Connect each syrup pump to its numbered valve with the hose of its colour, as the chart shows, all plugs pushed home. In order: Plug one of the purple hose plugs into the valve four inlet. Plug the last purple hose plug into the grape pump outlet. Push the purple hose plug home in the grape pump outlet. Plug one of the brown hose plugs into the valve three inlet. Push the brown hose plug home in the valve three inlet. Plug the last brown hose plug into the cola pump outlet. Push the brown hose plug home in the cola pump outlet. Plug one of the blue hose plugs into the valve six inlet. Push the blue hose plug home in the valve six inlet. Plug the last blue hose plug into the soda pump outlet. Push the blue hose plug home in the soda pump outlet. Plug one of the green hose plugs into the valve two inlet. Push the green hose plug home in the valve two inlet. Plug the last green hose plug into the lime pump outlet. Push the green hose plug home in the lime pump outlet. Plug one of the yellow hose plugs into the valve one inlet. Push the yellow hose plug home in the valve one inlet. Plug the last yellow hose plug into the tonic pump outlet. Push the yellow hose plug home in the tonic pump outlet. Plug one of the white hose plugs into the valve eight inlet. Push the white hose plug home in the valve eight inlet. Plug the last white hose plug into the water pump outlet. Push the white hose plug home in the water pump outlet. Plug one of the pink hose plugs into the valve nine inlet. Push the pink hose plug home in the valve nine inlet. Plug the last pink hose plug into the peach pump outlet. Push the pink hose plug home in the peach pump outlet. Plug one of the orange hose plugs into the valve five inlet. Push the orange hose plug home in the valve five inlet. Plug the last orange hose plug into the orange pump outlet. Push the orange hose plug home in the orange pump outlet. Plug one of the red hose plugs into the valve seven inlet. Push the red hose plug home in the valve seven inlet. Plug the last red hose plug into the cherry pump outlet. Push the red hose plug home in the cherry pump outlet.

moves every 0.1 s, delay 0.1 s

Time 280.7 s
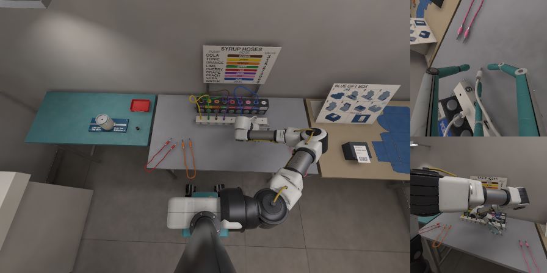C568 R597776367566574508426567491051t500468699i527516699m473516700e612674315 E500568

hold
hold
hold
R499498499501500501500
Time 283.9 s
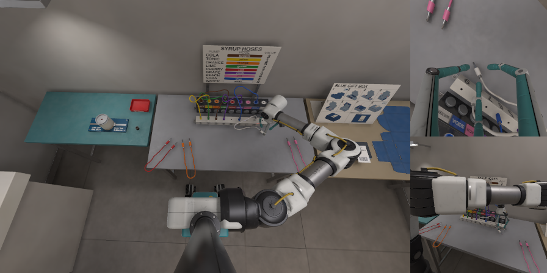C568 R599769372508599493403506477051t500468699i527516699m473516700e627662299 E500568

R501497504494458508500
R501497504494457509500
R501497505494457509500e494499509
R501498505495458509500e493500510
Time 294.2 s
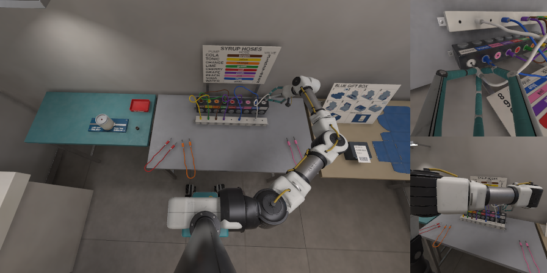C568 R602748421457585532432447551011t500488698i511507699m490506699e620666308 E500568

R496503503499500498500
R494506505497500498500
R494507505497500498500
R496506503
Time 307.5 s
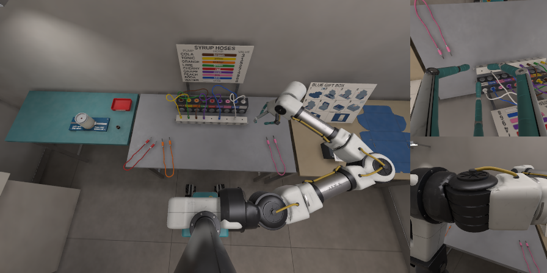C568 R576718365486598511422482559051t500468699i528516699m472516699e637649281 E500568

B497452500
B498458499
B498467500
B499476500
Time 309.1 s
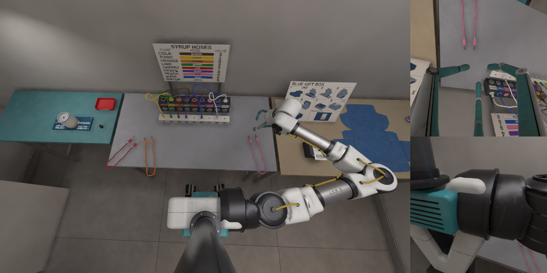C568 R575733363486595526403481515051t500468699i528516699m472516699e640655269 E500568

R503532497519464488500
R505533499520464486500
R506533501520465485500
R507534500520466483500
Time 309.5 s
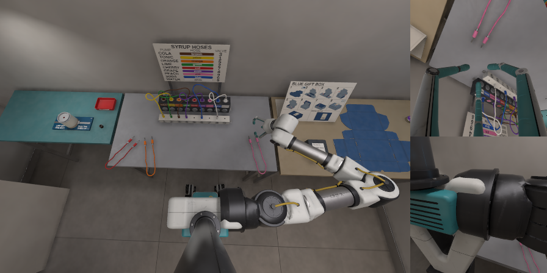C568 R577742363485591539403494477051t500468699i528516699m472516699e641657264 E500568

R506534500520467482500
R505534497520468480500
R503533493520468479500
R501532489519469478500
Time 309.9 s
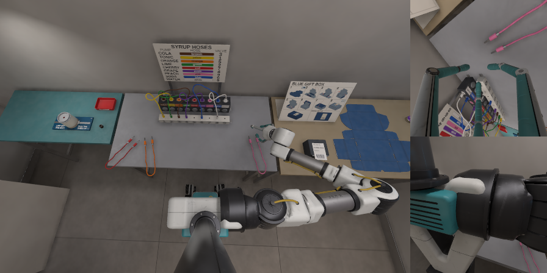C568 R580755365485583554424526441051t500468699i528516699m472516699e641659259 E500568

R498531486519469477500
R495529483519470475500
R494528480519471475500
R493525480518474475500
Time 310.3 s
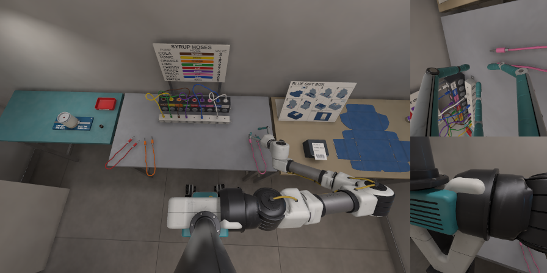C568 R580765362486574566459556429051t500468699i528516699m472516699e641662259 E500568

R493524480516476477500
R494522484514480479500e497511511
R496522488512484482500e497510514
R497519493510488486500e497511513
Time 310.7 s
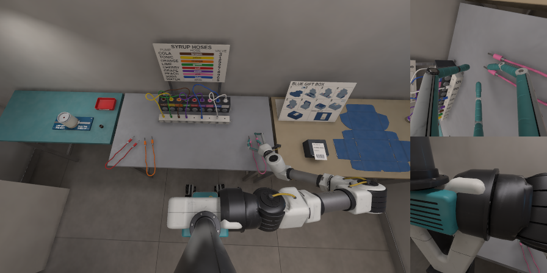C568 R578772357486566574491574433051t500468699i528516699m472516699e640665261 E500568

R498516495507491489500
R498510496
R499504497502497497500
hold
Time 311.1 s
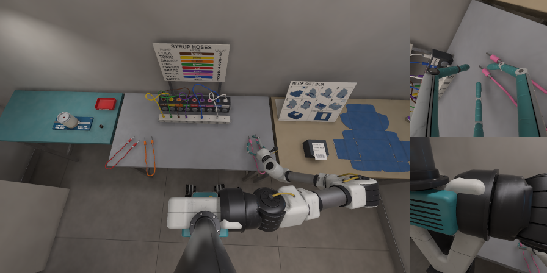C568 R578778355486560578510580440051t500468699i528516699m472516699e639668265 E500568

hold
hold
hold
R496508504501500500500t500505500i496498500m504498500
R494518508
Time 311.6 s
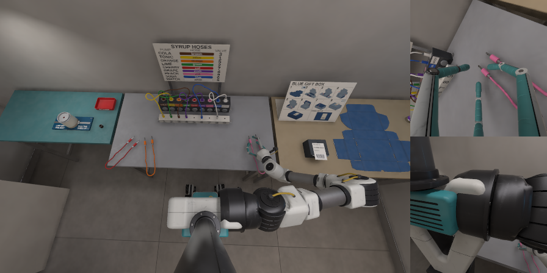C568 R578778355485560579511580441051t500468699i528516699m472516699e639669265 E500568

R494524509t500505500i496498500m504498500
R496523506501500500500t500505500i496498500m504498500
R498518503t500505500i496498500
R498513500t500505500i496498500m503498500
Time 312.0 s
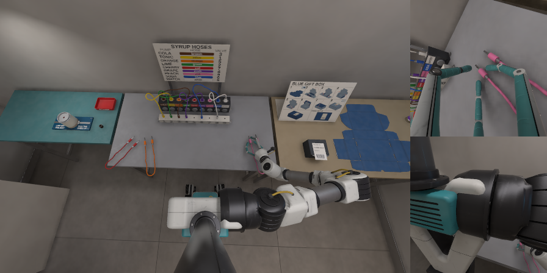C568 R577785357485559579510581442039t500475699i523513699m477513699e637674270 E500568

R498507500t500504500i496498500m503498500
R499504499t500504500i496498500m503499500
Rt500504500i496500501m504500501
R499502499t500504500i496500501
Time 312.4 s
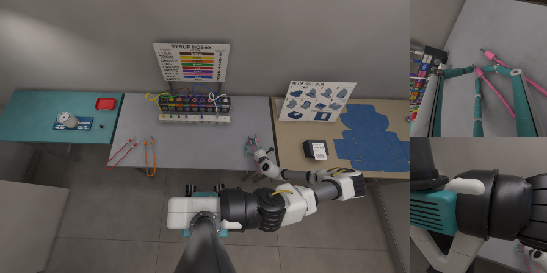C568 R577788358485559580510581442027t500481699i518508699m481508699e636676273 E500568

Rt500504500i496500501m504501501
Rt500504500i495500500m505500500
R499501499t500504500i495500500m505500500
R499501499t500504500i495499500m505500500
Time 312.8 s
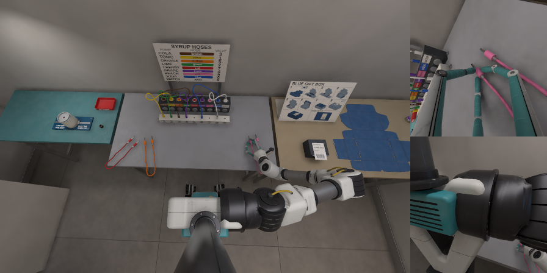C568 R577789358485559580510581442016t500486699i513505699m485506699e636676273 E500568

Rt500504500i500502500m500503500
Rt500503498i495499498m505500498
Rt500508496i488495495m512496495
Rt500513494i481491492m519492493
R499498498t500513496
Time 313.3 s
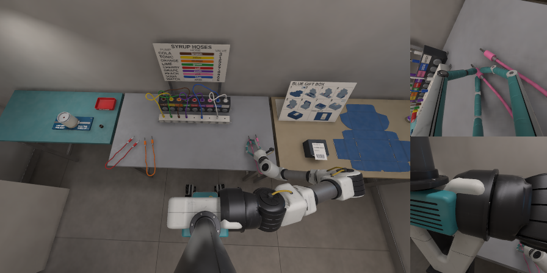C568 R577789358485559580510581442010t500490698i511504699m488504698e636676273 E500568

R499496498
R499490498t500511497i482493493
R499483499m518492493
R499474500499502503500i481492493
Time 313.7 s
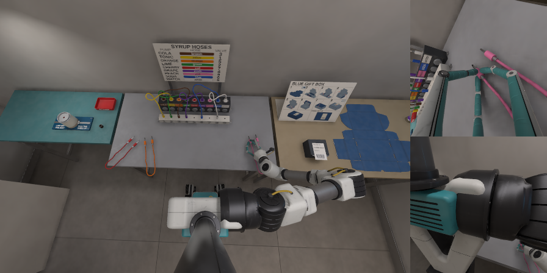C568 R577787358485559579510581442009t500492698i510504699m488505698e637675271 E500568

R498466500497505508500
R495461502493509516500
R492459504490513523500
R487460508487517528500
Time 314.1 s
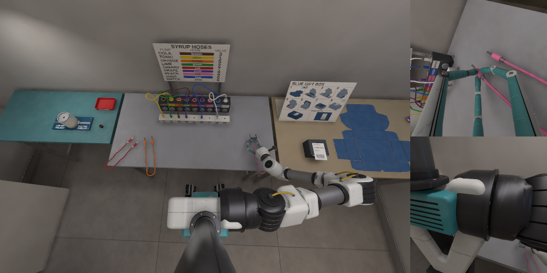C568 R576777358484561577497578438009t500492698i510504699m488505698e639670267 E500568

R481465511486520530500
R477470514485522531500
R475476515484523531500
R474480516483523531500
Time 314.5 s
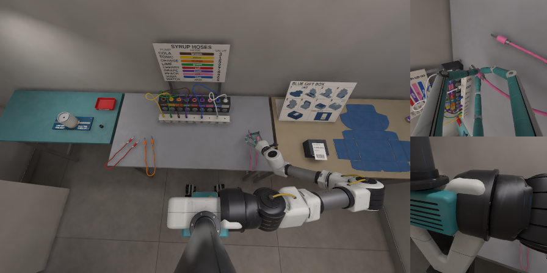C568 R570766362478568570453556432009t500492698i510504699m488505698e640665263 E500568

R473484515482523530500
R473486515481524529500
R473488515481525527500t500509497i480492492m519492493e496499521
R473489515480526526500
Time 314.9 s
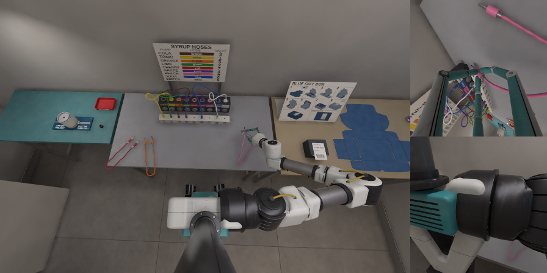C568 R561762367472573562422520441009t500492698i510504699m488505698e639665268 E500568

R474490514480526525500
R473492513479527525500
R472493513478527524500
R471494514478528523500
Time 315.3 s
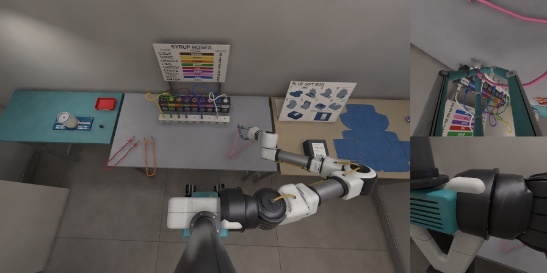C568 R553760371468578554408487464009t500492698i511504699m488506698e637666275 E500568

R471496517477528522500t500508497i479493491
R473498520477528521500
R474500524477528520500e484499537
R477502529477529519500
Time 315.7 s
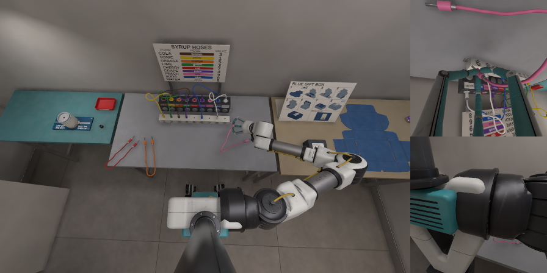C568 R544760376463582544409458501009t500492698i511504699m488506698e634667285 E500568

R480504534477528517500
R483505538479525515500
R486506539482520511500i478494491
R488506536488514508500
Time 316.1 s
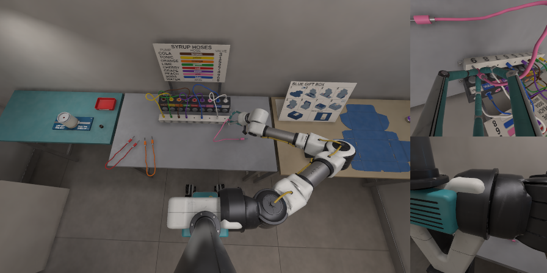C568 R538762387459584535425447540009t500492698i511504699m488506698e627667298 E500568

R490505530
R493504520
R496501511
R498499504500501500500
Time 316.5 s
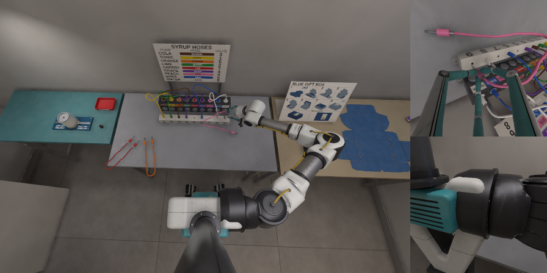C568 R535764397458585532432447551009t500493698i510505699m488505698e620668308 E500568

R499499500
hold
hold
hold
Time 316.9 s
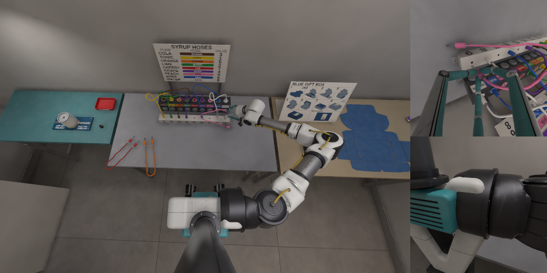C568 R535764397458585532432447551009t500493698i510505699m488505698e620668308 E500568

Rt500507498i478494491m520491492
R499499498
hold
hold
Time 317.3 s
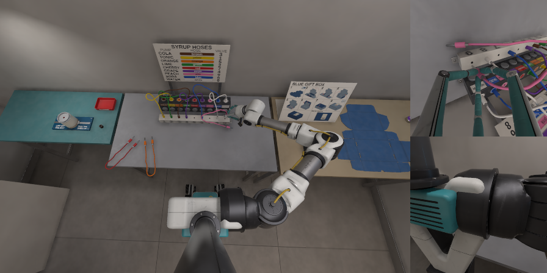C568 R535764397458585532432447551009t500492698i510505699m488505698e620668308 E500568

hold
Ri477495491m520493493
hold
hold
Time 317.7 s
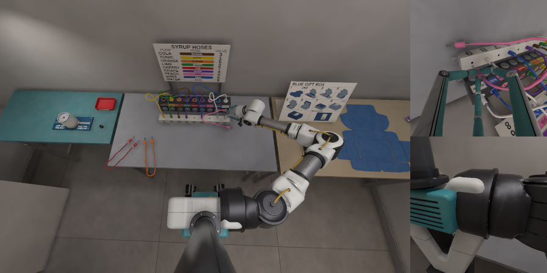C568 R535764397458585532432447551009t500493698i510505699m488505699e620668308 E500568

Rt500506498i478494491
Ri479493491
Rm520493492
Rm521493492
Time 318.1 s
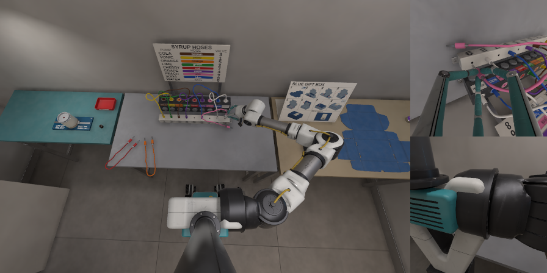C568 R535764397458585532432447551009t500493698i510506699m488505699e620668308 E500568

R499502499500500501500
R498506500
R497509500500500502500m521494492
R496510501500500503500
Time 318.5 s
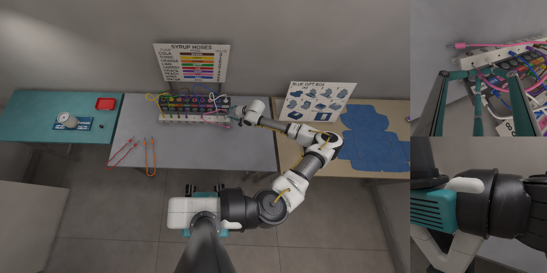C568 R535766397457585532433447551009t500493698i510506699m488505699e620669308 E500568

R497509500
R498508499
R498507499
R499506499t500505498
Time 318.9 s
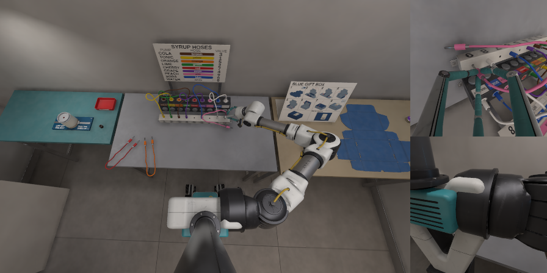C568 R534769398455583532434445551009t500493698i510506699m488506699e619671309 E500568

R499504499m521494492
hold
hold
hold
